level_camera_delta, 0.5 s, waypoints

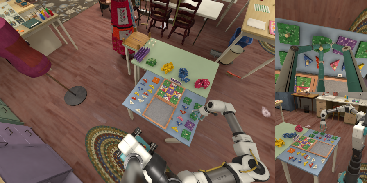R 549 983 236, 0 100 0, -80 0 -60, 9, tips 0 -10 199, 10 5 199, -9 6 199. Base. Camera 1036, -1 89 45, 100 1 0

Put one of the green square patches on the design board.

R408460507500498500491t500504499i495497498m504497499 B500500500
